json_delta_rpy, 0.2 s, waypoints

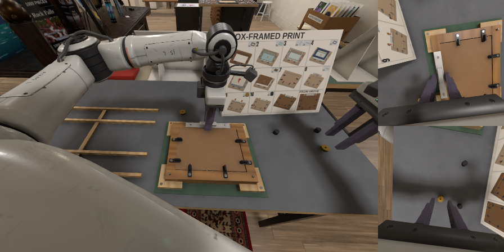R 566 -276 61, 0 0 -100, 91 41 0, 40. L 461 115 50, -1 0 -100, -91 -41 1, 28. Base. Camera 139 34 422, 58 28 -77, 44 -90 0

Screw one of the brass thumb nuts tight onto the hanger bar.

{"right": {"position": {"x": 0.0, "y": 0.0, "z": -4.0}}, "left": {"position": {"x": 0.0, "y": 0.0, "z": 7.0}, "rotation": {"roll": -0.1, "pitch": 0.0, "yaw": 0.0}}}
